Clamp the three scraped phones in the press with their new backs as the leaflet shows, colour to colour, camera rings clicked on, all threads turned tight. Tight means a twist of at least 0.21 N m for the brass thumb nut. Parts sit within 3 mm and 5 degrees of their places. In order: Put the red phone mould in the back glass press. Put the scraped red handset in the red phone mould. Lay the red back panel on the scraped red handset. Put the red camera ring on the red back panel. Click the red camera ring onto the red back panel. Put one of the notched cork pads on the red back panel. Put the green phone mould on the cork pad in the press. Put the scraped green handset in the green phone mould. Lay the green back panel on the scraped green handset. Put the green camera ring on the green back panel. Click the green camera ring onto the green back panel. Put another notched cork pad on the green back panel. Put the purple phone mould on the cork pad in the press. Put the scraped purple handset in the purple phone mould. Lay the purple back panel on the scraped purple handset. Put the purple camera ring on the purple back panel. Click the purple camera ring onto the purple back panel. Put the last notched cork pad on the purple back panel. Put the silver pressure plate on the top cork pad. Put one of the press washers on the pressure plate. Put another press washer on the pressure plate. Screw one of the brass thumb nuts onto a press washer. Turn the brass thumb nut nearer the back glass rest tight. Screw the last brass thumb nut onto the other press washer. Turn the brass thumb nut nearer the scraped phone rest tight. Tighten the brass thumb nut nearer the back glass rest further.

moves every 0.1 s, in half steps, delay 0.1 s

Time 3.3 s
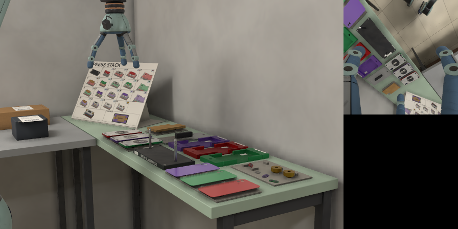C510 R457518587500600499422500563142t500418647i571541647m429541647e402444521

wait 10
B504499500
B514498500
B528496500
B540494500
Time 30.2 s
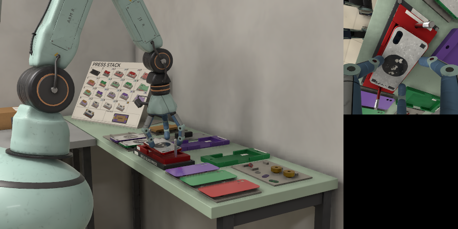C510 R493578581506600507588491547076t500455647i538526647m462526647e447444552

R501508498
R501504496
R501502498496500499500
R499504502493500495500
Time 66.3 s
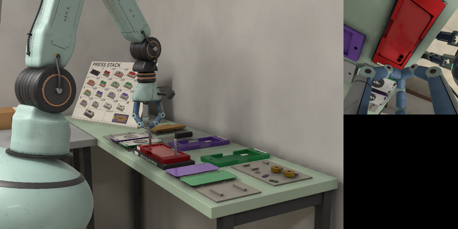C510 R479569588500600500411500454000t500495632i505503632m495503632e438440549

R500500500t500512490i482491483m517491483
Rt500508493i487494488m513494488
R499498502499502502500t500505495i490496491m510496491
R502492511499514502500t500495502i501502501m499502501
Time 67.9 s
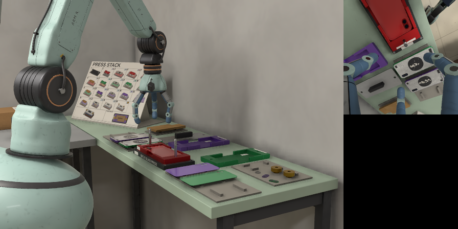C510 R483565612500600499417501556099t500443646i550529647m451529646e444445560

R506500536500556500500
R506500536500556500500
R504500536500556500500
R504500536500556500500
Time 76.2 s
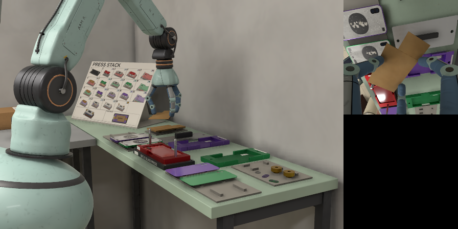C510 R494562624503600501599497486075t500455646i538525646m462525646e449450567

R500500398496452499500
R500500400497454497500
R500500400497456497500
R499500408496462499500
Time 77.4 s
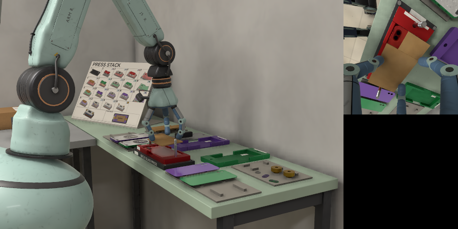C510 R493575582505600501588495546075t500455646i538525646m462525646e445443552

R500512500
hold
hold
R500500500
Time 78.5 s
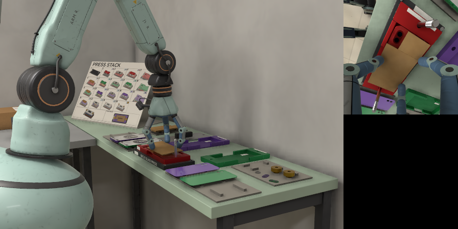C510 R493580581504600502588495547075t500455646i538525646m462525646e449445555

R498512499
hold
R500502500
hold
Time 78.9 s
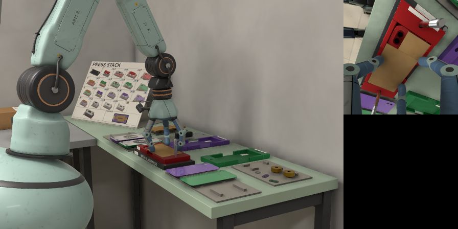C510 R493582581504600502588496547075t500455646i538525646m462525646e450446555

hold
Rt500504500i499497500m501496500
R500498500t500501500i501500500m500501500
R500488500t500498500i502501500m498501500
R499476502t500495500i504502500m496502500
R497458508t500489500i509504500m491504500
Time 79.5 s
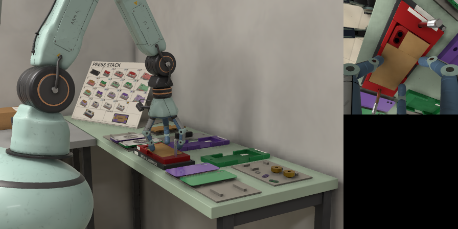C510 R493580581504600502588495547077t500454646i539525646m461526646e450445555

R493446513i509503500m491503500
R491446514
R492454512m497500500
R497474508i502500500
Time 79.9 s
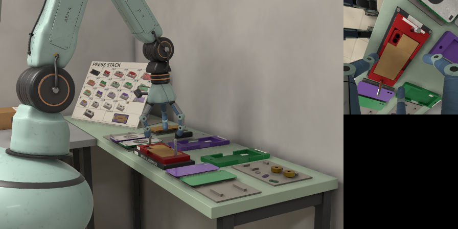C510 R492570583505600502588495547095t500444647i547529646m453529646e442442550

hold
R500500500
hold
R500500500t500494500i505502500m495503500
R511496498500506500500t500486500i512507500m487507500
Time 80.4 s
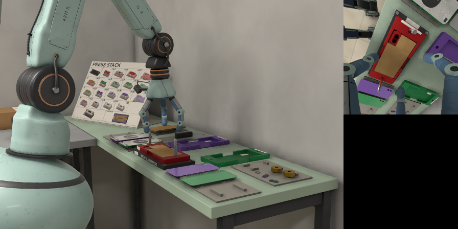C510 R492567584504600502588495547096t500444647i549528646m452528646e440441549

R526490492500516500500t500487500
R548492485501530503500m492504500
R564496480501544503500
R571500479501550503500
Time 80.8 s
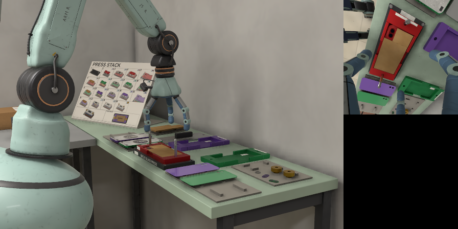C510 R496566583504600502592495539122t500431647i559534647m441534646e442442549

R569500478502552501500i501500500
R565500479500554500500
R561500479499554502500
R562500480499554502500
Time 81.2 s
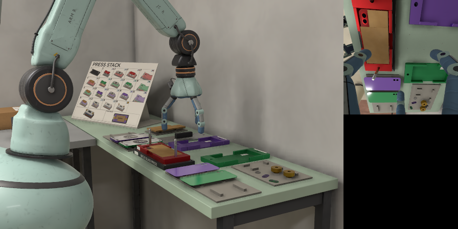C510 R512565578503600501600498497125t500430647i561535646m439535647e451445551

R562502482500554500500
R560508481500554500500
R560514481500554500500
R557524482500554500500
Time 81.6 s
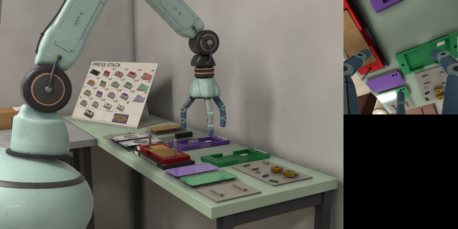C510 R524566574502600500592499461125t500430647i561535646m439535647e460449552

R555534483499554502500
R550550484499554502500
R545560486500550500500
R536558489501538498500
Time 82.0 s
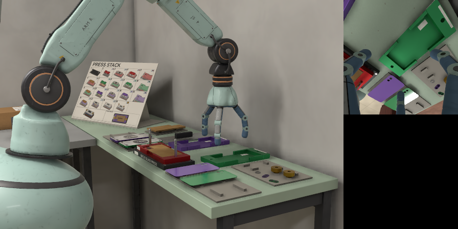C510 R538574570500600499565500424125t500430647i561535646m439535647e472457553

R522548493501522498500
R512530496501510498500
R505512498
R500502500500500500500
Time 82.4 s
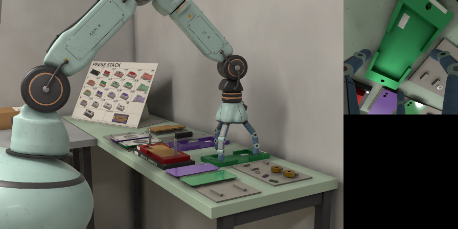C510 R543584568500600500548500412125t500430647i561535646m439535647e480463554

hold
R500500500
hold
R500502500
R499512502
R499520502
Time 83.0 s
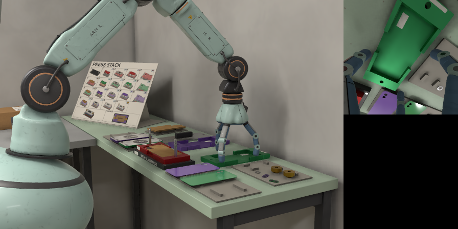C510 R543584568500600500548500412125t500430647i561535646m439535647e480464554

R500522500
R500520500
R500512500
R500504500
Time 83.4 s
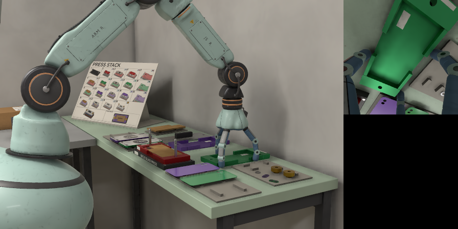C510 R543589568500600500548500412125t500430647i561535646m439535647e482466555

hold
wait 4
Rt500517502i492496500
Rt500522502i491495500m507496500
Rt500525502i490494500m508496500
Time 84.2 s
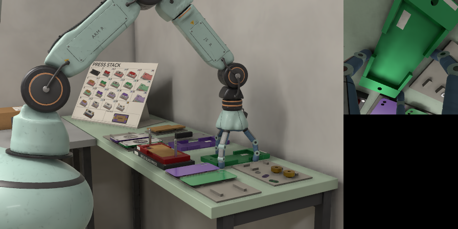C510 R543589568500600499548500412125t500430647i561535646m439535646e482466555

Rt500525501i491493500m508495500
Rt500525501i492490501m508491500
Rt500525501i494488502m508488501
Ri497485503m509484502
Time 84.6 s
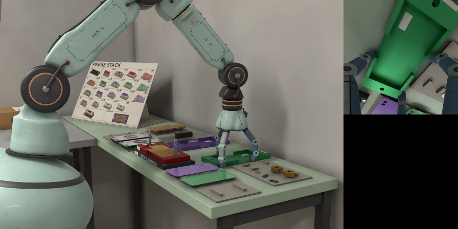C510 R543589568499600501548501413115t500437649i555535646m443537646e482466555

Rt500525500i498483503m508481502
Rt500526500m507481502
hold
hold
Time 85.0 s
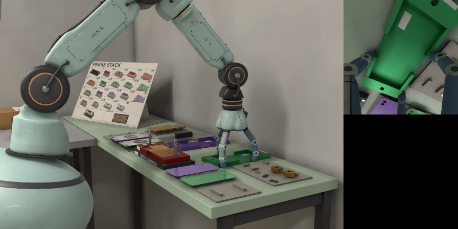C510 R543589568500600501548501412114t500437649i556534648m444536646e482466554

R500496500
R500486500
R500470500
R500458500
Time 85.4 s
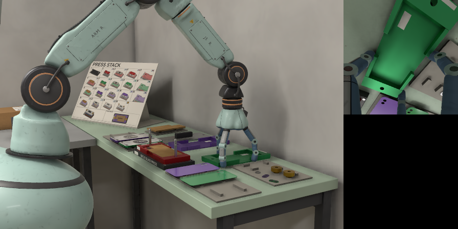C510 R543588568500600500548500412114t500436649i556533648m444535647e481465554

R498454499
R500458500
R500476500
hold
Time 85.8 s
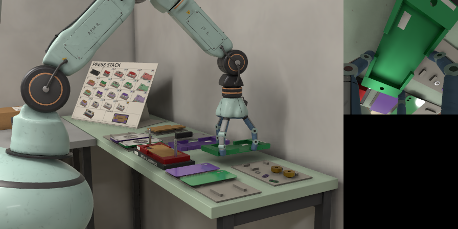C510 R543580568500600500548500412114t500436649i556533648m444535647e477461553

hold
R499472502
R496446501
R489442502500496500500
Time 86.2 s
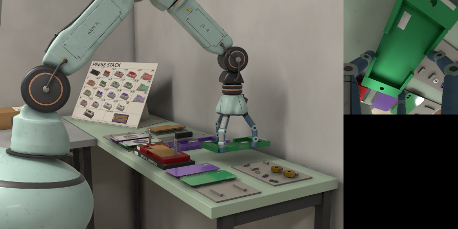C510 R543576568500600500548500412114t500436649i556533648m444535647e476460553

R480452503500488500500
R466466507500474500500
R453482507500460500500
R446492508502452501500
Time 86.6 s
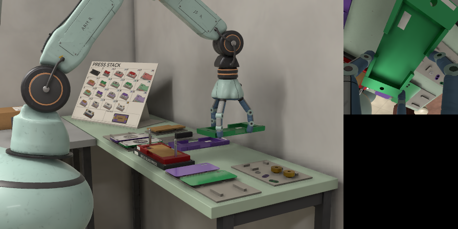C510 R540566568500600499554499416114t500436649i556533648m444535647e469454552

R446496508502448501500
R448498509502446501500
R450498508502446501500
R452498508501446503500
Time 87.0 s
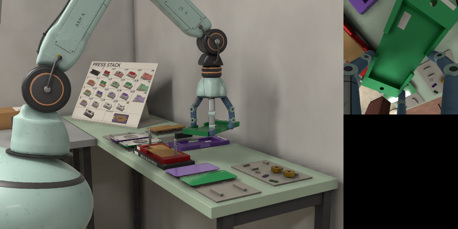C510 R527565571500600500584500446114t500436649i556533648m444535647e461449551

R453498507501448503500
R451498506502446501500
R450500508502446501500
R450498508502446501500
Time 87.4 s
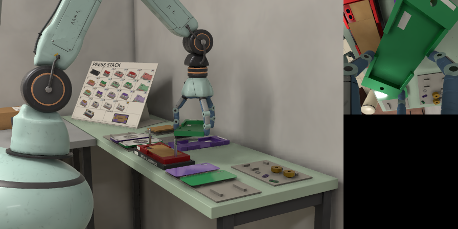C510 R516565572499600500599501484114t500436649i556533648m444535647e454446551

R449498507502446501500
R445498510502448501500
R445500510501450503500
R455502507501460503500
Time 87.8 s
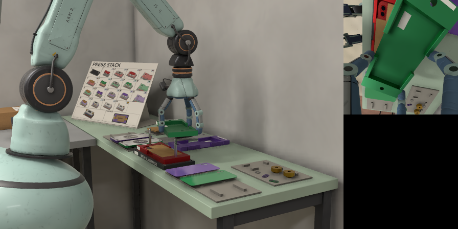C510 R505565574499600501597501525114t500436649i556533648m444535647e447443549

R469506504502474501500
R482504502500488500500
R491500501499496502500
hold
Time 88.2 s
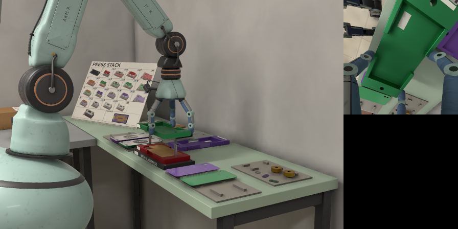C510 R498566575499600501589501545114t500436649i556533648m444535647e443442548

hold
hold
R500504500502500501500
R500508500
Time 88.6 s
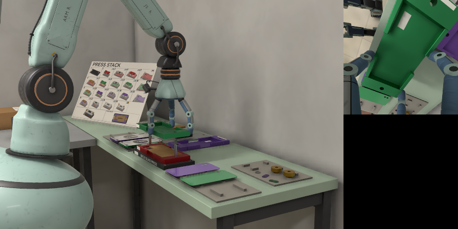C510 R497567575498600501589501546114t500436649i556533648m444535647e443442548

R500510500
R500510500
R500510500
R500508500
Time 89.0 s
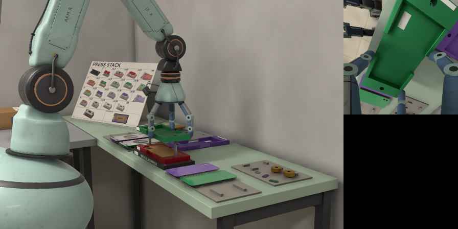C510 R497569575498600501589501546114t500436649i556533648m444535647e445442549

R500504500
hold
hold
R500518500
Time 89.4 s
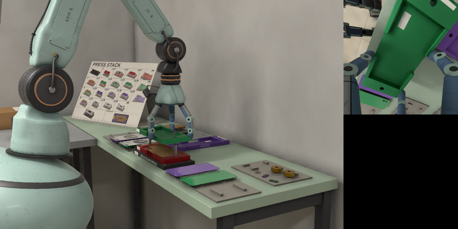C510 R497570575498600501589501546114t500436649i556533648m444535647e446443550

R500540500
R500544500
R500536500
R498526499
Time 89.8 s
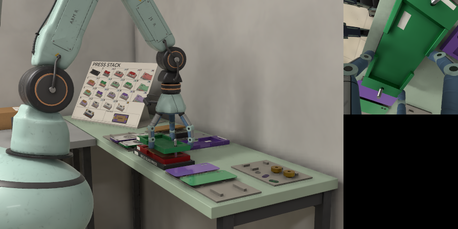C510 R497578575498600501589501546114t500436649i556533648m444535647e451445552

R500516500
hold
R500500500
hold
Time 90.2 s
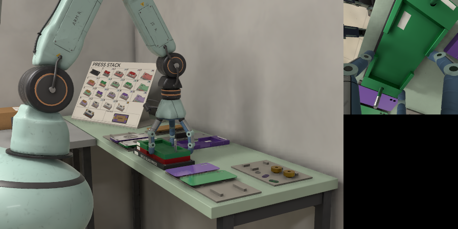C510 R497581575498600501589501546114t500436649i556533648m444535647e454447554

hold
R500500500t500514501i500500499m500499500
Rt500501500i500500501m500500501
Rt500498500i502501500m498501500
Rt500495500i504500501m497500500
Rt500491499i508503500m493502500
Rt500491498i509504499m491501500
Rt500495498i504502498m494500500
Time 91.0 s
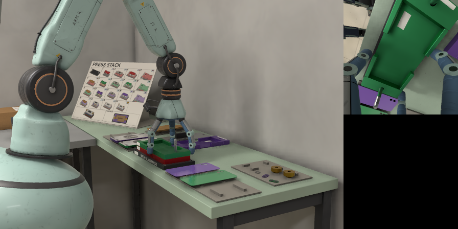C510 R497581575498600501589501546129t500428649i563537649m439538647e454447554

Ri500500499m498499500
R500494500i499499499
R500484500
R500468500
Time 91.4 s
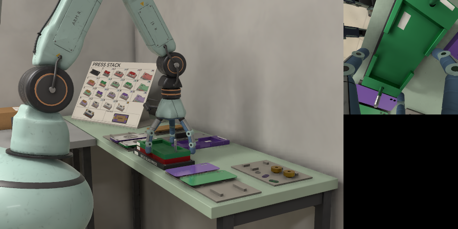C510 R497580575498600502589501546134t500425647i564537647m435538647e453447554

R498452499i501500500
R500446500
R500448500
R500464500
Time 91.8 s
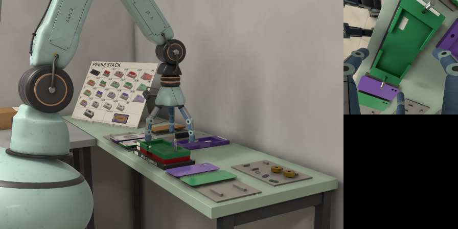C510 R497570575498600502589501546135t500425647i565538647m435538647e447443550

R500484500
hold
hold
hold
R494496511500510500500t500512500i490495500m510494500
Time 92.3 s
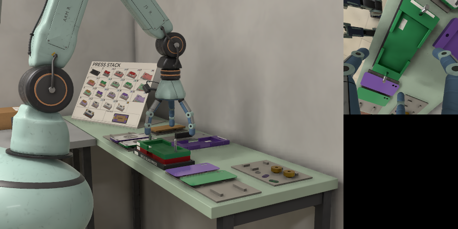C510 R497567575498600501589501546135t500425647i565538647m435538647e444442549

R485492524498522499500
R475492540498536499500i491495499m509494499
R469496551500548500500t500505500i491494500m509495500
R469498552499554502500t500504500i496497500m504498500
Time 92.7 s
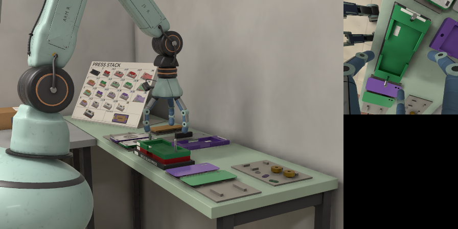C510 R494566580499600501595501531112t500436647i555533647m444532647e442441549

R471500551499556502500t500504499i496497500m505497500
R472500547500556500500t500499500i499499500m502499500
R473500546500556500500t500506500i484491499m516491499
R471500545500558500500t500502500i498499500m501499500
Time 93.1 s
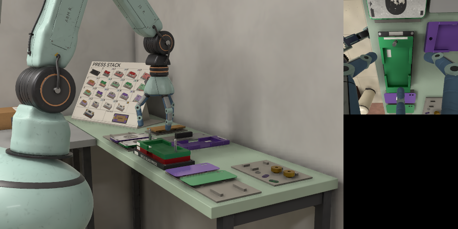C510 R488565591499600500600501490101t500440647i550529647m450529647e441442551

R473502546500558500500t500508500i491495500m508495500
R472500547500556500500t500501500i506504500m494504500
R471500547500556500500i505503500m495503500
R470500549500556500500t500498500
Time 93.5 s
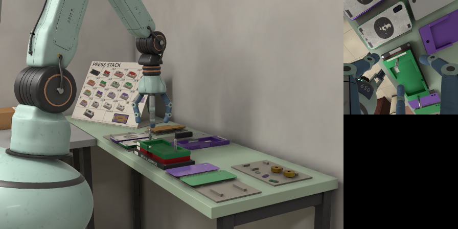C510 R482566602500600500586500449086t500446647i543525647m457525647e441443554

R469502551500556500500
R472508549500550500500
R476516543500540500500
R482534527500526500500
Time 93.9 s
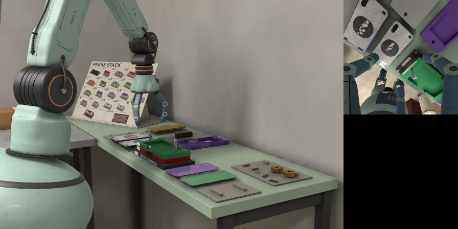C510 R476566612500600499559499420096t500444647i548528647m452528647e441444559

R490548516500512500500
R497558508
R499556502
R501534498
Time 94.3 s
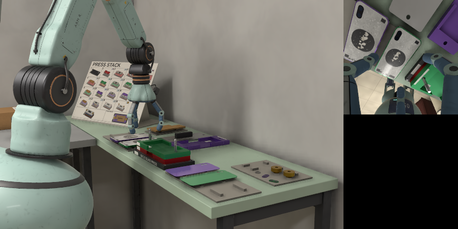C510 R473574616500600498549498413096t500444647i548528647m452528647e444449567

hold
hold
hold
hold
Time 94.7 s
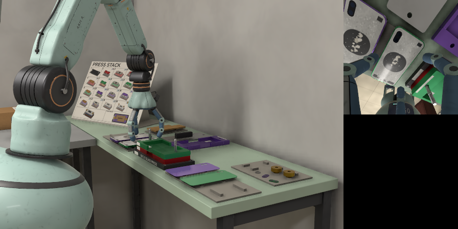C510 R473580616500600499549499413096t500444647i548528647m452528647e446450569

hold
R498510499500502500500
R496520499502504501500
R498522499502504501500
R500518500
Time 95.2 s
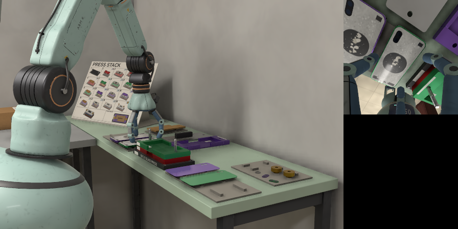C510 R473582616500600499548499412096t500444647i548528647m452528647e446451570

R500510500
hold
hold
R500500500
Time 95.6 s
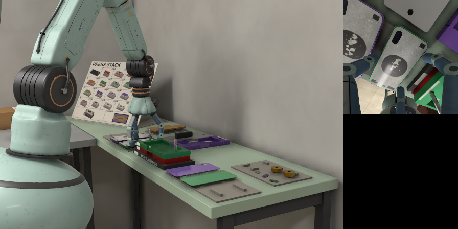C510 R473585616500600499547500412096t500444647i548528647m452528647e447452572

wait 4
Rt500515500i490494500m510494500
hold
Rt500515499i491495500m509495500
Rt500515498i491494499m509493499
